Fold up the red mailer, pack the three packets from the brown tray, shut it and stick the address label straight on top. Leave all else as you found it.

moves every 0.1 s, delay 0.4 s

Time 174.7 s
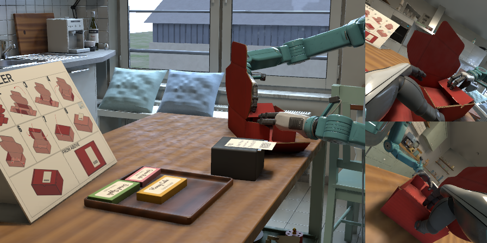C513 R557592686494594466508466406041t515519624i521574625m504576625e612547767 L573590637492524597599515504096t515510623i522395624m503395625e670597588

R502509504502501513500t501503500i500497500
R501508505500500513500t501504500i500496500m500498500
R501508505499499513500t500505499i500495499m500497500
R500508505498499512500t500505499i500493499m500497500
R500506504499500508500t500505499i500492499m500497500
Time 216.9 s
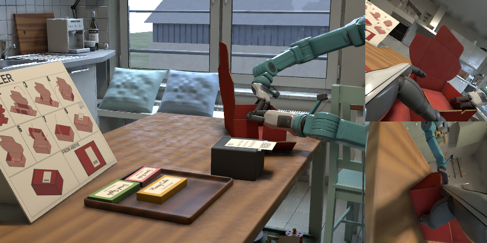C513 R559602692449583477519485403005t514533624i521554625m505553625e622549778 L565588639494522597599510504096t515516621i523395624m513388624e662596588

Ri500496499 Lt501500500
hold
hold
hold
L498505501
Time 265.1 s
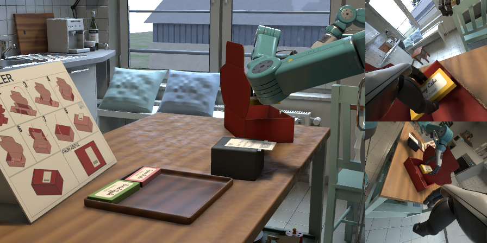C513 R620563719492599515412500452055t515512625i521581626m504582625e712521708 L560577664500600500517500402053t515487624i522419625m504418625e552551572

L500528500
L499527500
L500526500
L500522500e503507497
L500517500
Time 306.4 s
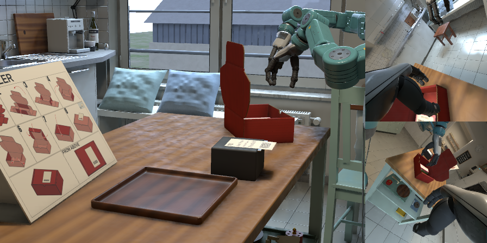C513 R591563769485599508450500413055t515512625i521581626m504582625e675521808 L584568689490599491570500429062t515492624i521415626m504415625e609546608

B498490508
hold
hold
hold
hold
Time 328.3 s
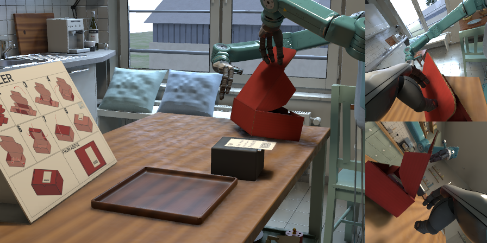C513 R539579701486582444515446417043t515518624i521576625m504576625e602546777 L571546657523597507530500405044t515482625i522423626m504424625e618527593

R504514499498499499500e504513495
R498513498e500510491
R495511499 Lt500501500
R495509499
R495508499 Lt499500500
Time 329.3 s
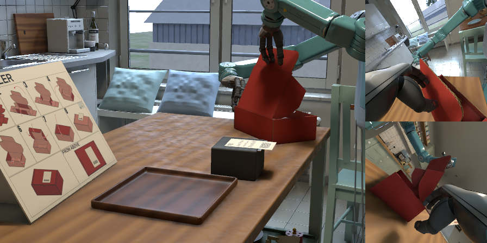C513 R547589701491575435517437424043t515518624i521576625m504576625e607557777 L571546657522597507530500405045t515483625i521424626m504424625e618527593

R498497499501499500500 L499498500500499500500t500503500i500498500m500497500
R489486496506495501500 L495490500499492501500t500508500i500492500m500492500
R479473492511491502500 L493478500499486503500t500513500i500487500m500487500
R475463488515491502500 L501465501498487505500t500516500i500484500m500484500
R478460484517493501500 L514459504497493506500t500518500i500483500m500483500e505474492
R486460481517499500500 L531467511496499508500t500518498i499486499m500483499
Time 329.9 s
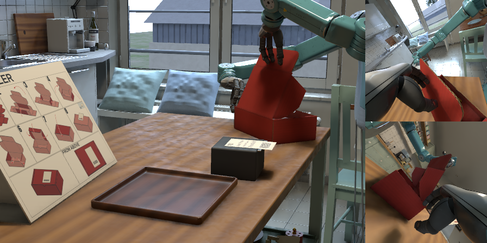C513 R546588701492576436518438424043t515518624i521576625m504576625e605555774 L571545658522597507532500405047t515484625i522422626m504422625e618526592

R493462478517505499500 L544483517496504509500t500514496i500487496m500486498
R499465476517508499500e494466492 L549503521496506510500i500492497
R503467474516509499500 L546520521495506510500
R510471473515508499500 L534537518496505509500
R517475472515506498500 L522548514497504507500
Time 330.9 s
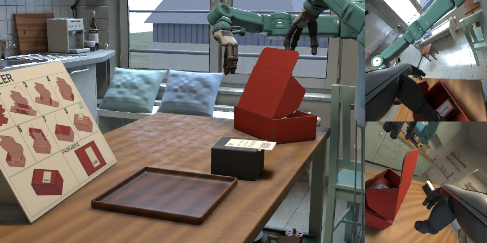C513 R540555681496599487513487402043t515518624i521576625m504576625e591520752 L595545669493600497536500407096t515515621i521391622m504391624e624525583

L503553504499502504500
L498551501499501503500
L495546499
L491536495
L487525493500501500500
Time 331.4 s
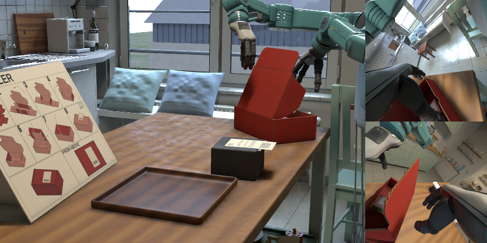C513 R551551671500600500514500401043t515518624i521576625m504576625e591516746 L600574673482598494531500405096t515516621i521391622m504391624e627541583

L485513493500504500500
L485504493500508500500
L485499493500510500500
L485499493501510500500
L486500494501510500500
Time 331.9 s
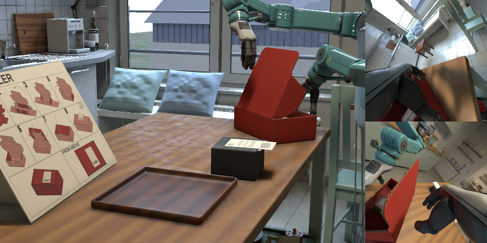C513 R551551671500600500514500401043t515518624i521576625m504576625e591516747 L596593671480598494529500404096t515516621i521391622m504391624e630549582

L487500494500509500500t499499501
L492499496500506500500
Lt498499500
L500500500
hold
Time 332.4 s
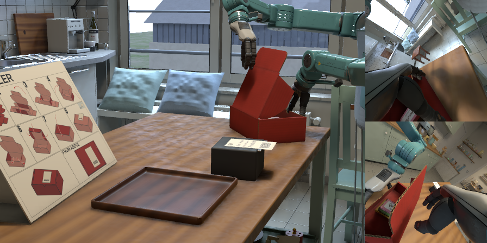C513 R551551671500600500514500401043t515518624i521576625m504576625e591516747 L588594668480598498512500401096t516516621i521391622m504391624e630546581

hold
hold
R507504498500498500500 Lt498499500
R513509496500497500500
R512511498
R507511500500499500500e500502507
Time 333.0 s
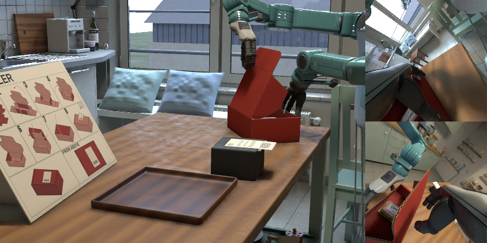C513 R551551671500600500514500401043t515518624i521576625m504576625e591516747 L587594668480598498509500400096t516516621i521391622m504391624e630546581

R505511501 Le499496499
R506512501
R507513502
R506514502 Lt497500500
R505512501
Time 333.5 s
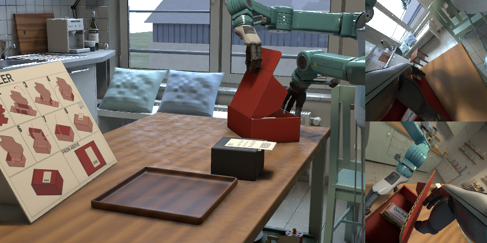C513 R555555670500600500517500401043t515518624i521576625m504576625e591518750 L587594668480598498509500400096t516515621i521391622m504391624e629545581

Lt496500500
hold
Ri503502500 Lt495500500
R502505501t500497500i503506500m500503500 Lt497497501i500503501m499502501
R499503500t500496500i503507501m500504500 Lt498492503i500509503m499508502
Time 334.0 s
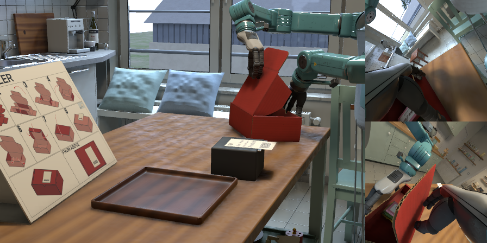C513 R557558671499600498516499401043t515518624i520575625m504576625e591519752 L587594668480598498509500400096t517515621i521391622m505391624e629545581

R497500499i503508501 Lt498488503i500511503m499512502
R495496498i503507501 Lt498489502m499511501
R494493499i502506500 L500498498i500509500m499512500
R489491507i501503500 L506490492t499491500i500511500m500512500
R485491516500501500500i501501500 L512481484500499500500t499489500i500511500m500512500
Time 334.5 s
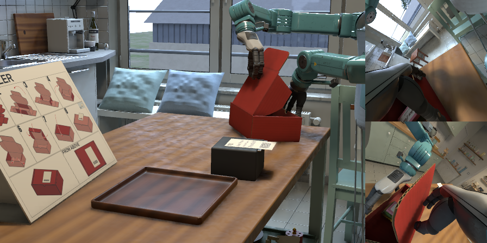C513 R557559671500600499516499401048t515515624i521577625m504579625e591520751 L587594668480598498509500400096t517511623i521397625m505394625e629545581

R483493521497505499500i499498500 L515477472502495499500t500490500i500512500m500512500
R485498522493509497500i498496500 L516478461505491498500t500490500i500504500m500505500
R488503520491513495500 L515479455507489497500t500498500i500504500m500504500
R492505517490515495500 L514480454507488496500t500498500i500502500m500502500
R494506516489515495500 L510481454508487496500t500498500
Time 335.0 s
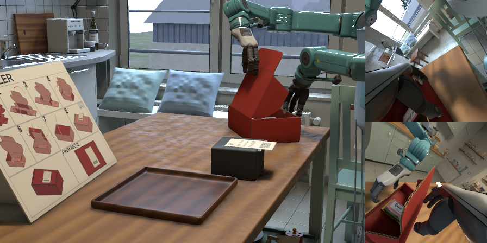C513 R551555675500600499516499401053t515514624i523584625m504580625e591518751 L590588663479598498510501401066t515495625i521414626m504414625e634541574

R494506516488515495500e508512532 L505481455509487496500
R494507516489515495500 L496482460510487496500t500494499i500505499m500503499
R494507516489515495500 L487483467511487496500t501480497i499515498m500508499
R494507516489515495500 L480485473512487495500t500497500i500502500m500501500
R494508516489515495500 L475485476513488495500t500506501i500494501m500497501
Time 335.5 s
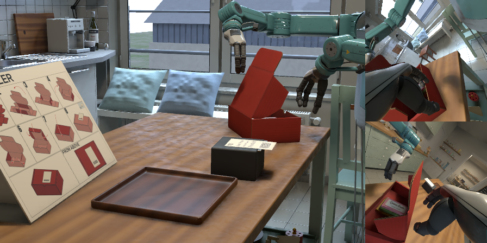C513 R546556684506598480490481402051t515514624i521580625m504580625e594525767 L596577639484598508532512406054t515488625i521419626m504420625e658536557

R498510513489515495500 L471486478513488496500
R504511509490513495500 L468488481513488496500t500505500m500498500e493500502
R512512501493508497500 L462490487513488497500
R517511494 L457492493512489497500
R513507493 L456495500510490498500
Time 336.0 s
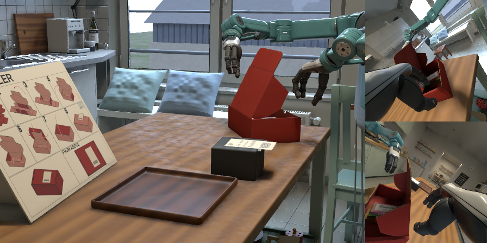C513 R544560692505591460462464415051t515514624i521580625m504580625e601532781 L587568624489596526554528420047t515483625i521422626m504421625e664534554

R505503497 L458497507508491499500
L470499517505494499500
L483501527502497500500
L493503531e486498508
L497503530e489497506
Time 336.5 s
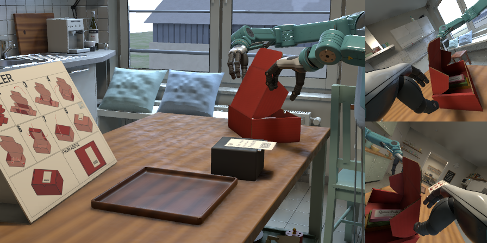C513 R549564691504587452453459422051t515514624i521580625m504580625e605535787 L566564621488589544570539440051t515486624i521420626m504420625e652538560

L498502519
L499501508
hold
hold
R504502495 L503502505501499500500
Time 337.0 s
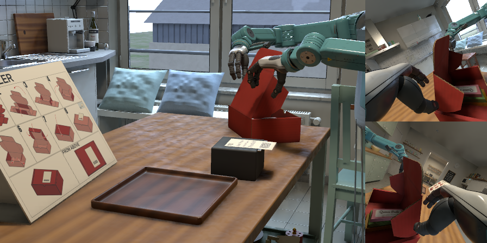C513 R549565691504587452453459422051t515514624i521580625m504580625e605535786 L559564635486588546572541444051t515486624i521420626m504420625e645538564

R507505491 L505505510
R508505490500499500500e498497498 L505505511
R506503492 L503503509
R504502494 L502502508
R503502494 L501502507
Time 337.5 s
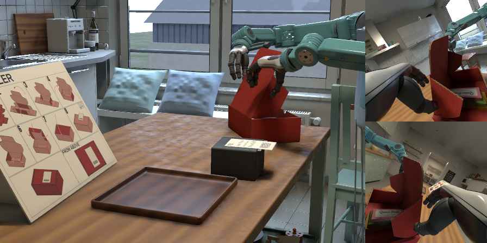C513 R550565689504587452453459422051t515514624i521580625m504580625e604535786 L560565637486587546573541445051t515486624i521420626m504420625e645538564

R503504496 L502504505
R504507499t502503500 L503507503t502498500
R504508500t502504500 L504509502500499500500
R504509500 L504509502t502497500
R504511500t502505500 L504511501t502497500
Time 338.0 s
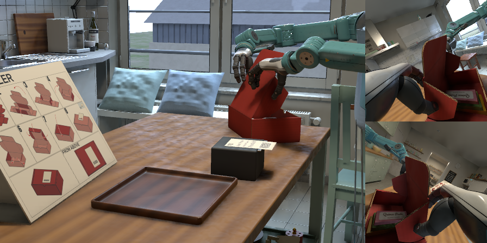C513 R553567686505588452453459421054t514511624i521580625m504580625e604534785 L561567641486587546573541445053t514488624i521420626m504420625e644538565

R503513501 L503513501
R503513500t502505501 L503513501t502496500
R503512500 L503512501
R502508500 L502508501
Lt502497500
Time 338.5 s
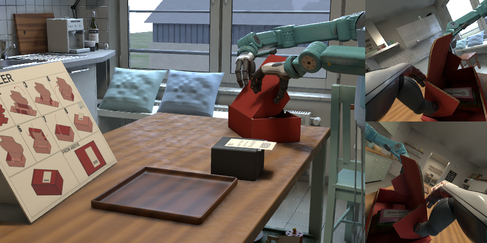C513 R555571686505588452453459421052t515513624i521580625m504580625e605537786 L564571642486588546573541445052t515488624i521420626m504420625e646540564

hold
hold
hold
R503504501502499501500t501501499 L503504500498502499500
R506507503504496501500 L507507499496504499500t502499501
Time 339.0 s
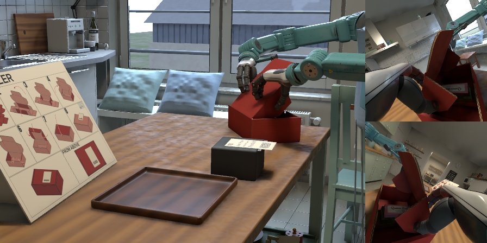C513 R556575686505588452453459421050t515515625i521580625m504580625e605538787 L565575642486588546573541445051t515486624i521420626m504420625e646541564

R506506505508492502500 L507506497492507499500
R503504506511489503500t501501500 L505504496489510498500
R501503505513488503500t501501500i500497500 L503503497487513497500i500503500
R501504503513487503500t500499500 L503503498486513497500t499500499i500504499e484489508
R503504501513487504500t499498500i500495500 L503503499486513499500t498501499i500505499
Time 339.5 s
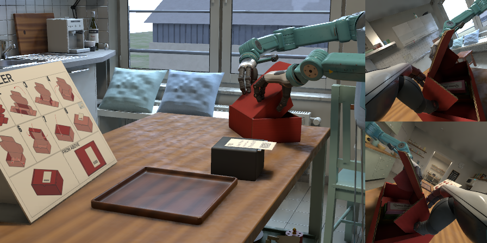C513 R558577688506590458459463417051t515515624i521582625m504580625e605538786 L567577641489590541570537439052t516486625i521418626m504420625e646541564

R504505500513487505500 L504505501486513499500i500505499
R505506500514487506500i500495499 L504506502486513499500t499501500
R504508499513488506500e491488484 L503507503486512500500i501503500
R504509499511490505500i500496500 L503509503488510501500
R503508499508493504500 L502508503491508501500
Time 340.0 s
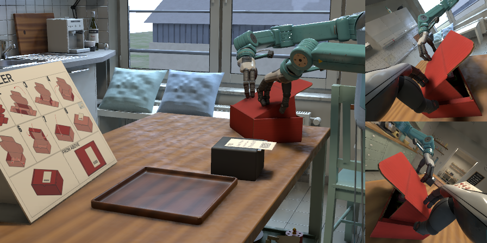C513 R559579690506598481482482403051t515514624i521581626m504580625e600534780 L569579640499598520554517418051t515486624i521420625m504420625e639537568

R502506499504496502500 L501506501i500501501
Ri500499500
Li500500501
Ri500501500 Li500499500
R500500500
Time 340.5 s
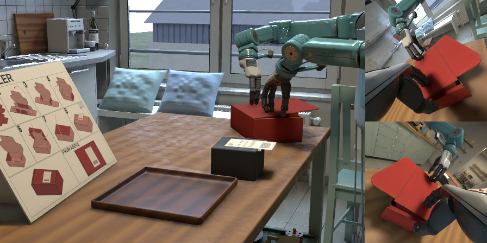C513 R560582690500600498498498400050t515514624i521578625m504580625e597530774 L570582640499600502540502408050t515486624i521422625m504420625e634535573

Li500498500
R498495499500499501500t500504500i500498500m500496500 L500496502500501500500t500499500i500501500
R495486496500498501500t500510499i500494499m500497500 L498487504500502499500t501490499i499507499m500503499
R488480495499498502500t502525495i500484497m500493498 L498478507500502497500t501478496i499515497m500507498
R479480496496498504500t503536489i500476494m500488497 L501472509501502496500t503467491i499522495m500512498
R470485498493498506500t499493501i500506501m500500501 L505467513501503495500t499506501i501495501m500500501e491483507
R465494497491498507500i500514503 L508465516501503494500t499517504i501487503e491481508
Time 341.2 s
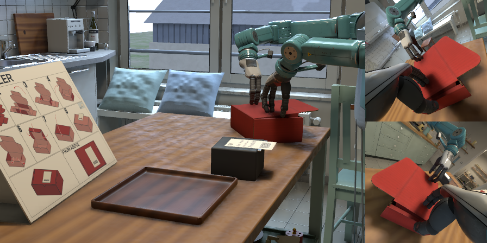C513 R559580689500600498500498400044t515518624i521575625m504577625e597530773 L570580641500600502538502408046t515484624i521424625m504421625e633534573

R461503497490499508500 L514467519501502494500t498520504e492483507
R459510497490499508500 L522471523502501495500e497487503
R466517492491499509500 L527474525502501495500e497488503
R481524482493499510500 L528474526502501495500e497487504
R493523482496500508500 L526480522503500492500
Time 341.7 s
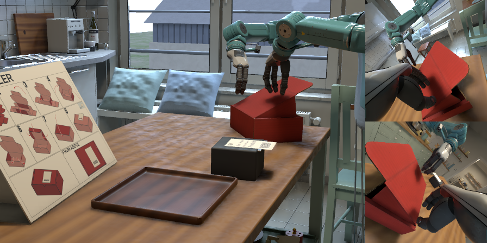C513 R543575687490598486504486401039t515521624i521574625m504575625e595532768 L574564648509600503535500406041t515480624i521425626m504424625e629526577

R498511490 L523488515505498489500
L520494510506497486500
L520496508507496485500
L519497508507496485500
L519497507507496485500
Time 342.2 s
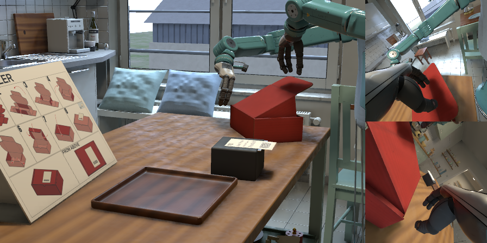C513 R533583681478594476508477403042t515518624i521575625m504576625e594540760 L588552660522597508535500406044t515482624i521424626m504424625e628521578

L519496508507496485500
L519497508507496485500
L515497506505497488500e503503496
hold
hold
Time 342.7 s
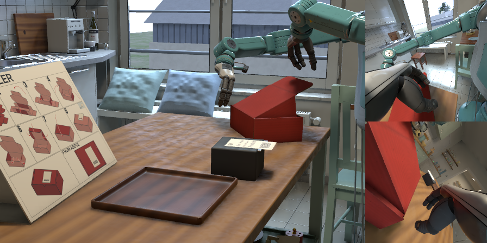C513 R533583681477594476508477403042t515518624i521575625m504576625e594540760 L600550664546586521542500409044t515482624i521424626m504424625e629525576

R500500500
hold
hold
hold
R501500499
hold
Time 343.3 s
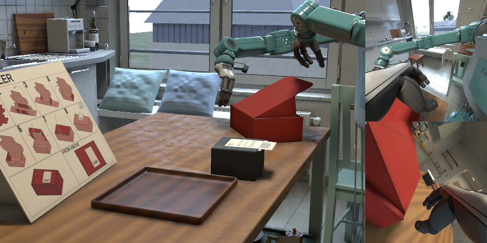C513 R533584681477594476508477403042t515518624i521575625m504576625e594540760 L604549666554580526544500410044t515482624i521424626m504424625e630526575

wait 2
R503504494501500499500 L502507501499500502500
R507507488502500498500 L503514502498500504500
R510508485502500497500 L503517501498500505500
R510508486502500496500 L503517501498499505500
R509508486503500496500 L503517501497499505500
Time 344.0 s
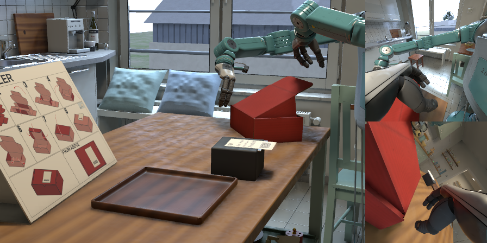C513 R534584680478595476507477403042t515518624i521575625m504576625e594540760 L604550666553581526544500410044t515482624i521424626m504424625e630526575

R509508486503501497500 L503517501497500505500
R509508486502501497500e498498489 L503517501497500505500
R508508487502500497500 L502517501498500505500
R505504492501500498500 L498514500
L494512499499500502500
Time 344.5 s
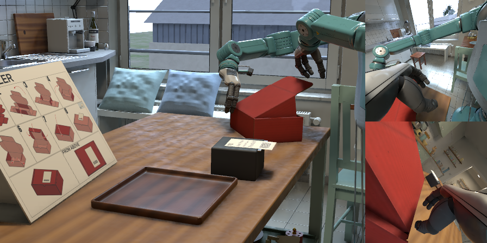C513 R539588672484597481506481402042t515518624i521575625m504576625e593541754 L605559666546586522545500410044t515482624i521424626m504424625e631529574

R500500500 L495512499498500503500
L498515500497500505500
Rt503499501 L500517500496500507500
L500517500496499508500
Rt505500501 L501517500496499507500
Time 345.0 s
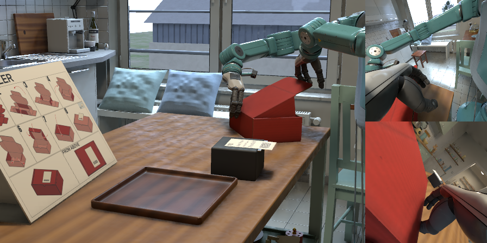C513 R541591669486597482505483402042t513518624i521575625m504576625e593540751 L604567667540590520544500410043t515482624i521424626m505425625e632531574

Rt506501500 L500517500495498507500m498496501e500497499
Rt507501500 L496515499494498510500m497496501
L491509498493499513500m497495501
Rt509501500 L485501497494499512500
L480496496495498509500m497493501
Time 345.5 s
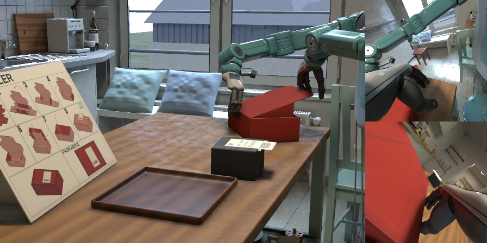C513 R541590669486597482505483402044t511517624i521575625m504576625e593540751 L606575667528595513543500410042t515482624i521424626m506426625e633531573

Rt512502501 L475498495495497507500m496492501
Rt514502501 L471503493495497507500m494491501
Rt516502501 L468509492494496509500m493490501
Rt516503500i502501500 L472512494494496510500m494491500
Rt511503500 L478512496495498509500
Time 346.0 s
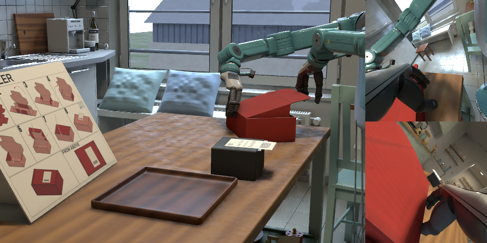C513 R539590670486597482505482402043t508517624i519575625m504576625e593540750 L601577666509599505541501409041t515483624i521424626m508429625e631529574

L482512496496499507500m498497500
Rt505502500 L489508497497499504500m498499500
Rt502502500i499500500 Lm499500500
Rt501502500 Lm500502500
Rt500501500 L500500500500499500500m501503500
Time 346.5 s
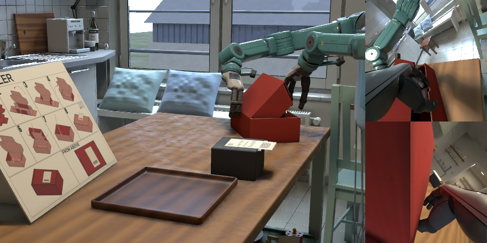C513 R541590669487597482505483402043t521518625i522576625m504576625e593540751 L588582663492600497544500410046t515483624i521424626m501419625e629530576

Rt499501500 Lm501503500
Rt498501500 Lm501503500
Rt498500499 Lm501502500
Rt498500499 Lm502502499
Rt498500500
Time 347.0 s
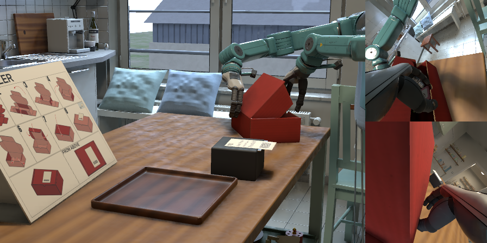C513 R541590669487597482505483402042t520519625i521576625m504576625e593540751 L587583663490599495544500410045t515483624i521424626m501422626e629530577

Rt498499500 Lm502501500
hold
Rt499499500
hold
R500498500501500500500 Lm499499500
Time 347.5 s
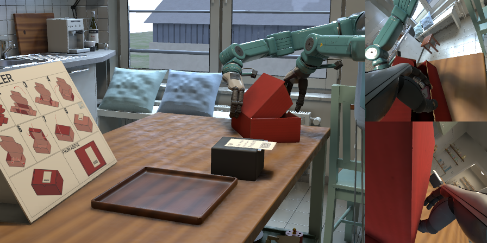C513 R541591669487597482505483402042t516519624i521576625m504576625e593540751 L587583663490599495544500410043t515483624i521424626m504425625e629530577

R499484500505500497500
R500467499510499494500
R505459499511497493500
R513460500509496494500e497469490
R518463503507496495500 Lm499500500
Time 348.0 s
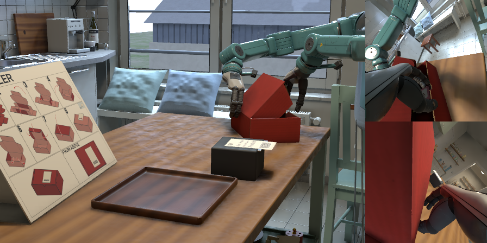C513 R541588669488598485505485401043t515518624i521576625m504576625e592538750 L587583663491599495545500410044t515483624i521424626m505424625e629530577

R521466503505496496500
R525475504503497497500
R526483504
R518491503
hold
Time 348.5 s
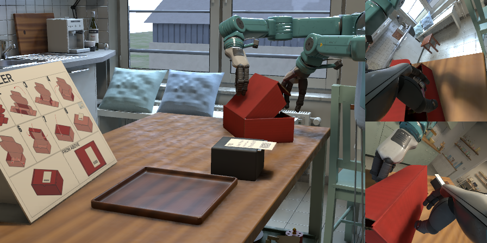C513 R548568670499600499510499401043t515518624i521576625m504576625e591524747 L586583663491599495545500410044t515483624i521424626m504424625e629530577

R501501500
Ri501500500
hold
R498504499500499500500
R496508498500498500500i501499501
